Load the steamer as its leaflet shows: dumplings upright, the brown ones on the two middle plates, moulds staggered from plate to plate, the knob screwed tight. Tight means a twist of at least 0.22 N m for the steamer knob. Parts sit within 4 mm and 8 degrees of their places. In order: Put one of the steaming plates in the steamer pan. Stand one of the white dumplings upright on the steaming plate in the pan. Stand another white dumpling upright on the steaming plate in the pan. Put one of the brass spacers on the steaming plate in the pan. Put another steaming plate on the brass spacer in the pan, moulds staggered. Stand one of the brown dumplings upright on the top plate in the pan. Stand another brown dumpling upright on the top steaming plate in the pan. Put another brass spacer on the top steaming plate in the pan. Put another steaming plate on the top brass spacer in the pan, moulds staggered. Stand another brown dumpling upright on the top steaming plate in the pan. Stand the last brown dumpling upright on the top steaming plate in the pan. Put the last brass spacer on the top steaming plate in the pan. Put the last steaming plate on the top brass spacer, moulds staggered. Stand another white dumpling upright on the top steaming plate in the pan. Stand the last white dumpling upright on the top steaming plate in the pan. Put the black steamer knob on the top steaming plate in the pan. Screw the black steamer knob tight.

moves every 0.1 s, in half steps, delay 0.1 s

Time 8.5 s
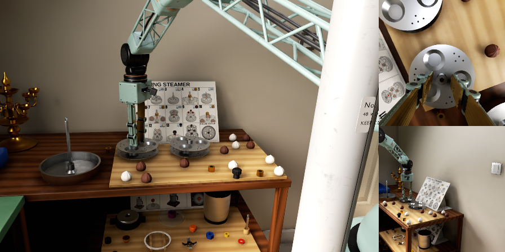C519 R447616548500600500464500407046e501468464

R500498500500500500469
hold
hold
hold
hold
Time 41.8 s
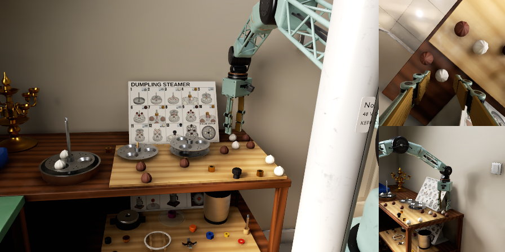C519 R553622601500600500425500433060e565488495

R500528500
R500514500
R500502500
R500500500
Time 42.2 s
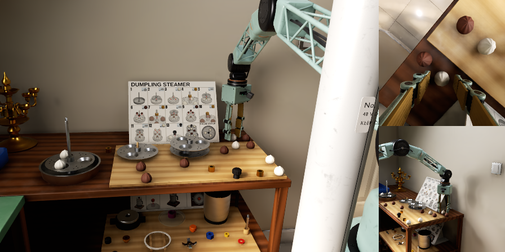C519 R553627601500600500425500433060e565490496

hold
hold
R500500500500500500472
hold
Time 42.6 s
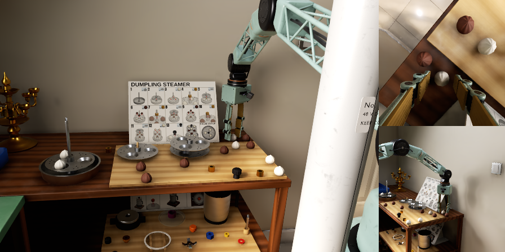C519 R553627601500600500425500433060e565490496

hold
hold
hold
hold
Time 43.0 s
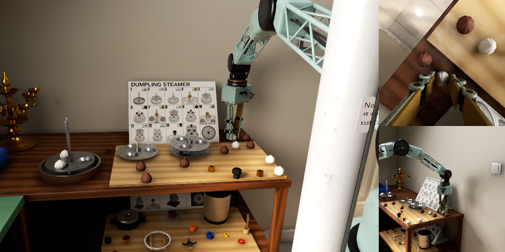C519 R553627601500600500425500433036e565490496

R500492500
R500482500500500500495
R500468500
R500456500
R500454500
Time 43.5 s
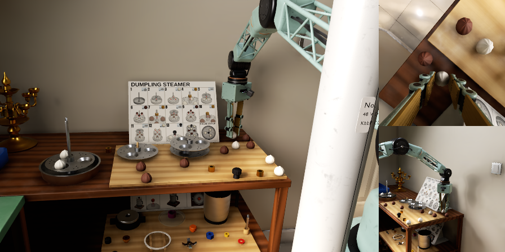C519 R553622601500600501425500433036e566486494

R500462500
R500478500
hold
R500500500
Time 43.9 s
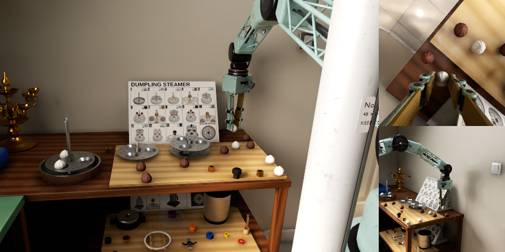C519 R553615601500600500425500433036e566483493

hold
hold
R484480489500496500500
R461462477500494500500
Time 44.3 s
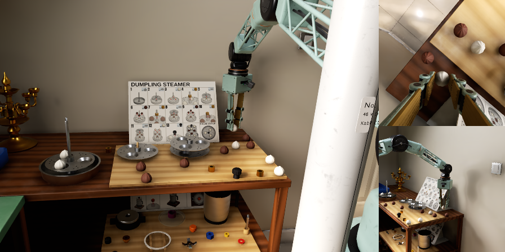C519 R553615601500600500426500433036e565481493

R436458460500492498500
R416474449498490498500
R406486443498490500500
R404490443498492500500
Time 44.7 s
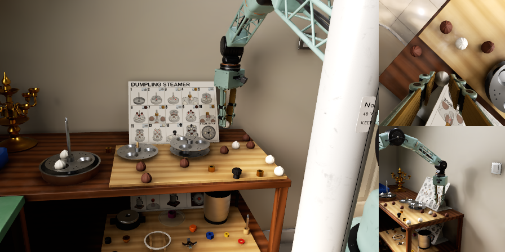C519 R537608591500600501430501428036e555468486

R406496443498492502500
R406498443496490501500
R406496443496490501500
R404498443498492502500
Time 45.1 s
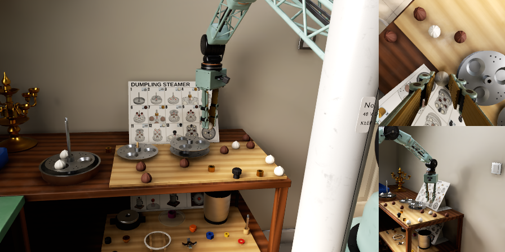C519 R517607579501600501435501424036e542461479

R404496443498492502500
R406498443498490502500
R406498443498490502500
R406496443498492502500
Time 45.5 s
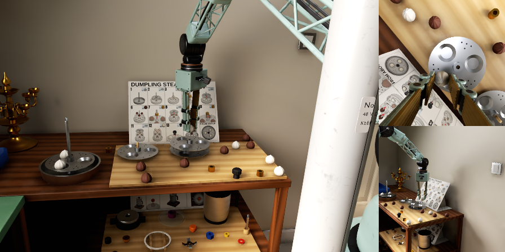C519 R498606567501600501440501420036e533457474

R404496443498492502500
R407500441498490502500
R406498443498490502500
R406498443498492502500
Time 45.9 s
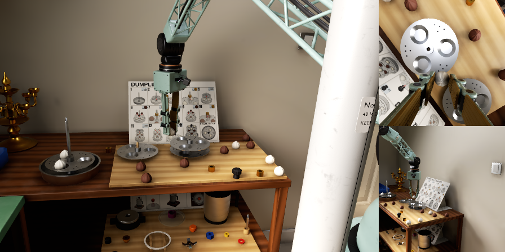C519 R475606553501600501447501415036e517454465

R404498443498492502500
R406498443500490502500
R406496443500490502500
R407498441500492502500
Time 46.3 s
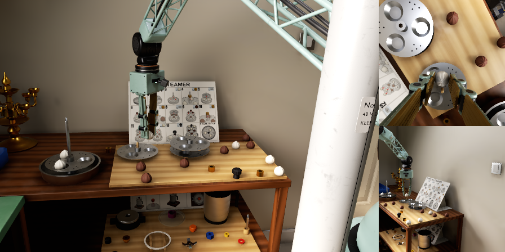C519 R454605540501600501453501412036e505453457

R406498443498492502500
R406498443498490502500
R404498443500490502500
R404500443500492502500
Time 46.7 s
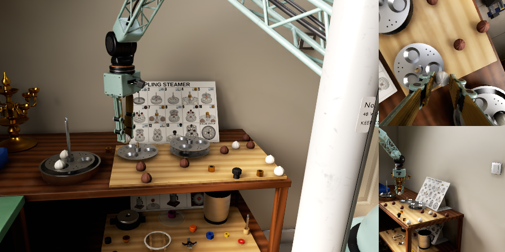C519 R433605527501600500459500409036e493455449

R406504443500492502500
R408510445500490502500
R416516449500490502500
R428526457500492502500
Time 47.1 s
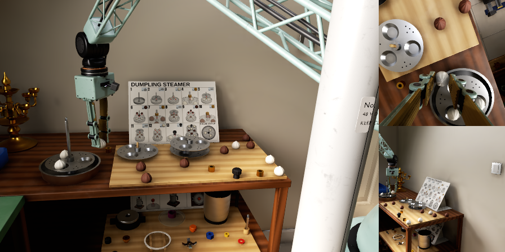C519 R412606515501600501465501406036e480460442

R456542472
R482546489499498504500
R496540497
R500526500
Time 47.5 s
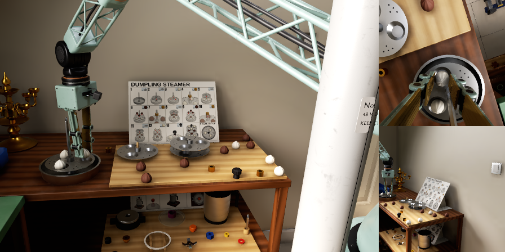C519 R404613509502600500468501405036e476466441

R502512500
hold
hold
hold
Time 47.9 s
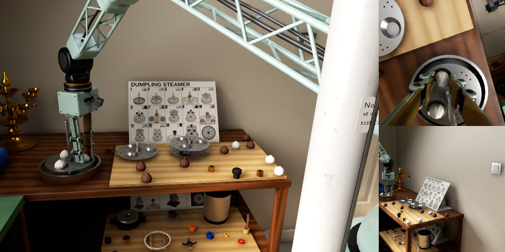C519 R404617509500600500468500405036e476467442

R500500500500500500518
hold
hold
hold
hold
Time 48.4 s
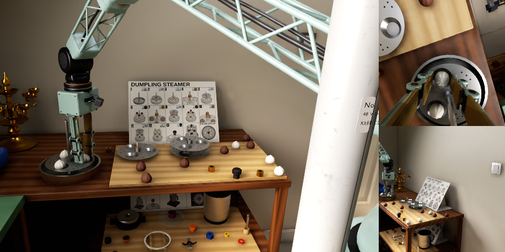C519 R404617509500600500468500405054e476467442

hold
R498496502
R498472500500496500500
R500444500500492500500
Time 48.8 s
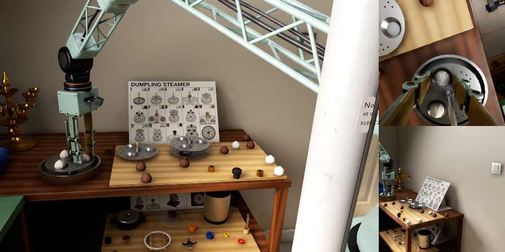C519 R404615509500600500469500405054e476466441

R502416500500490500500
R502408502500486500500
R503408519498484500500
R509422540498484498500
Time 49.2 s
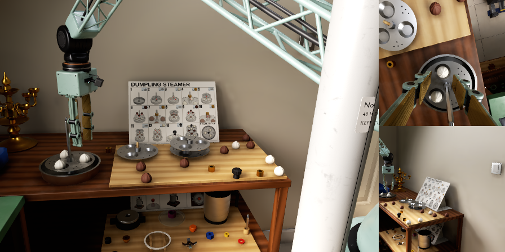C519 R404598510499600501478501402054e479457439

R516464570498486498500
R521504591498486498500
R521530601498484500500
R521534599500484500500
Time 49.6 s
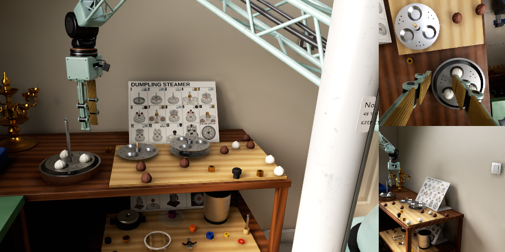C519 R408592529500600499491499400054e483466448

R522532597502486500500
R522540597502486500500
R519552589502484500500
R517562576504484503500
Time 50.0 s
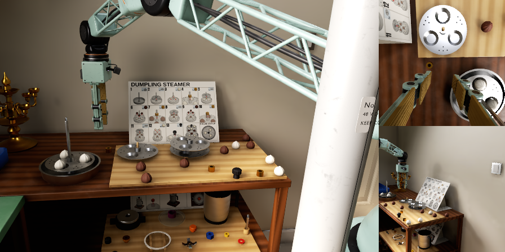C519 R412598547501600498502498400054e484482458

R509570550504486503500
R505566527504486501500
R500552512504490501500
R501532506504496501500
